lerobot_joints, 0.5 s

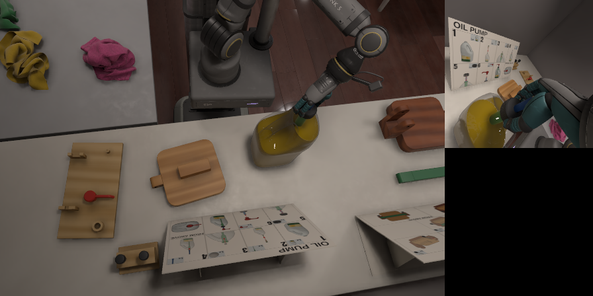R joints 50 -19 94 100 -18 89 108, 326 209 326, 3 0 -100, 44 -90 2, 37, tips 12 11 104, 18 61 105, 4 61 106. Torso joints 508. Base. Camera 685 -77 1020, -35 8 -93, 6 100 6
{"j1.pos": 50.4, "j2.pos": -19.3, "j3.pos": 93.7, "j4.pos": 99.5, "j5.pos": -17.5, "j6.pos": 88.9, "j7.pos": 108.1, "grip.pos": 46, "thumb_x.pos": 11.8, "thumb_y.pos": 11.2, "thumb_z.pos": 104.4, "index_x.pos": 17.8, "index_y.pos": 60.6, "index_z.pos": 105.3, "middle_x.pos": 3.9, "middle_y.pos": 60.7, "middle_z.pos": 105.7, "t1.pos": 508.1, "forward.pos": 0.0, "left.pos": 0.0, "turn_left.pos": 0.0}

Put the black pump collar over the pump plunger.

{"j1.pos": 82.2, "j2.pos": -38.0, "j3.pos": 104.2, "j4.pos": 81.1, "j5.pos": 7.1, "j6.pos": 113.2, "j7.pos": 128.3, "grip.pos": 27, "thumb_x.pos": 13.9, "thumb_y.pos": 29.5, "thumb_z.pos": 101.3, "index_x.pos": 17.5, "index_y.pos": 49.6, "index_z.pos": 103.1, "middle_x.pos": 3.4, "middle_y.pos": 54.9, "middle_z.pos": 103.7, "t1.pos": 507.3, "forward.pos": 0.1, "left.pos": 0.0, "turn_left.pos": 0.0}
